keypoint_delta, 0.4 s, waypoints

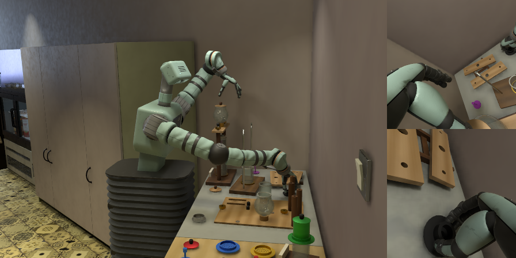R 433 675 1833, 0 100 -1, 83 0 55, 26, tips 13 19 104, 17 57 105, 3 57 105. L 176 245 2069, -11 99 0, -99 -11 -5, 81, tips 13 10 103, 18 -89 104, 3 -90 105. Base. Camera 697, -1 20 98, 100 3 0

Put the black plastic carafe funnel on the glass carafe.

R497468501514500505487500493t500509498i500493499m500496499 L500500500500500500500500500
